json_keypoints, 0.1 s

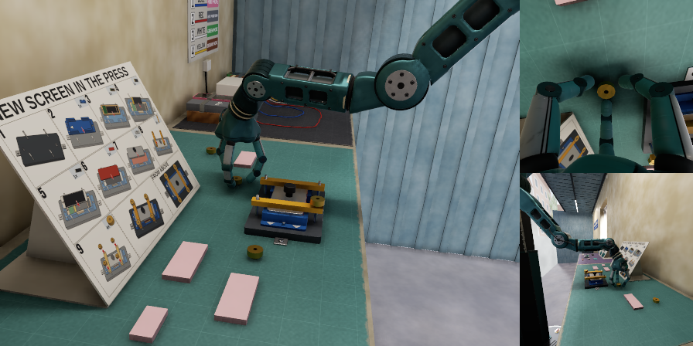R 517 298 18, 0 0 -100, -99 -13 0, 41, tips 0 -29 152, 25 15 152, -25 14 153. Base. Camera -287 784 408, 77 -52 -37, -55 -84 5
{"arm": {"points": [518.0, 298.6, 138.2, 547.8, 302.1, 18.1, 487.2, 294.1, 18.4], "thumb": [0.0, -28.8, 152.5], "index": [25.2, 14.5, 152.5], "middle": [-24.8, 14.3, 152.6]}, "base": [0.0, 0.0, 0.000]}

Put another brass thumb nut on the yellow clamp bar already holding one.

{"arm": {"points": [518.0, 298.3, 137.5, 548.0, 301.8, 17.4, 487.3, 293.9, 17.6], "thumb": [0.0, -28.9, 152.5], "index": [25.5, 14.2, 152.4], "middle": [-25.5, 14.2, 151.9]}, "base": [0.3, 0.0, 0.000]}
